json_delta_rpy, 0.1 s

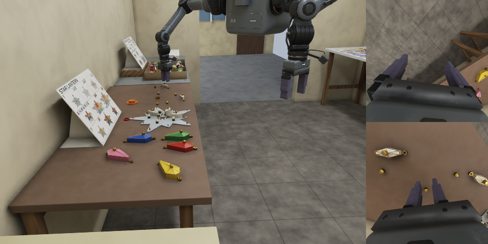R 217 -575 93, 0 0 -100, -26 97 0, 29. L 300 450 244, 0 0 -100, 100 0 0, 94. Base. Camera 1183 987 545, -53 -75 -39, -81 59 -4

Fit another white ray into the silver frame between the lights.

{"right": {"position": {"x": -12.2, "y": -24.9, "z": -1.0}, "rotation": {"roll": 0.1, "pitch": 0.0, "yaw": -2.0}}}
